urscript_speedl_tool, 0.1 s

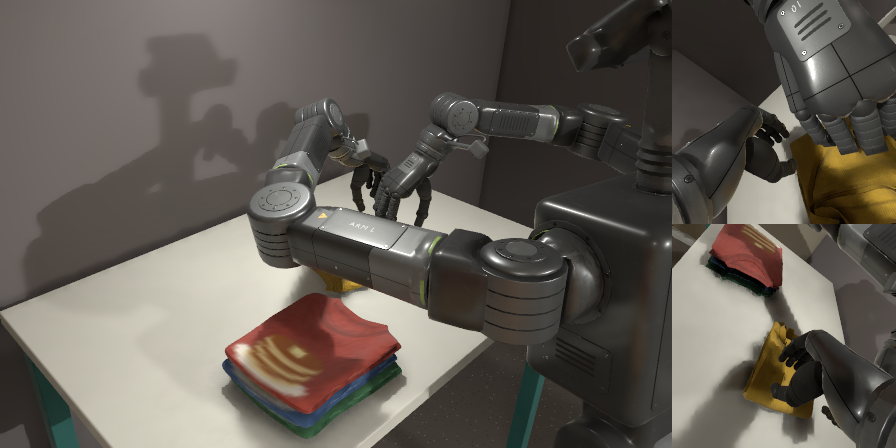R 147 536 979, 7 100 4, -90 8 -43, 36, tips 15 21 124, 21 72 125, 4 72 126, -13 72 122, -28 75 110. L 86 538 1080, 7 100 3, -81 8 -58, 35, tips 15 -22 124, 21 -72 125, 4 -72 125, -13 -73 122, -27 -74 110. Base. Camera 629, 1 48 88, 100 -3 0

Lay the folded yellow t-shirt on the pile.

speedl(in_tool([-0.010, -0.067, 0.052, -0.29, 0.07, 0.00]), a=5) # right
rq_move(160) # right
set_thumb([0.000, 0.000, 0.000]) # right
set_index([0.000, 0.000, 0.000]) # right
set_middle([0.000, 0.000, 0.000]) # right
set_ring([0.000, 0.000, 0.000]) # right
set_little([0.000, 0.000, 0.000]) # right
speedl(in_tool([0.005, -0.058, 0.051, -0.23, -0.03, 0.02]), a=5) # left
rq_move(161) # left
set_thumb([0.000, 0.000, 0.000]) # left
set_index([0.000, 0.000, 0.000]) # left
set_middle([0.000, 0.000, 0.000]) # left
set_ring([0.000, 0.000, 0.000]) # left
set_little([0.000, 0.000, 0.000]) # left
set_base([0.000, 0.000, 0.00])
